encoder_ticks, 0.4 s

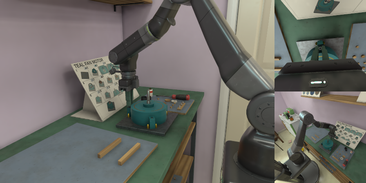R joints 11 44 75 0 60 -10, 590 -176 81, 0 -1 -100, -3 -100 1, 10. Torso joints 454. Base. Camera 187 648 403, 39 -88 -28, -92 -40 -3
2178,2553,2905,2043,2734,1938,10,454,0,0,2048

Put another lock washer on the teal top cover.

2182,2562,2910,2051,2717,1930,0,454,0,0,2048
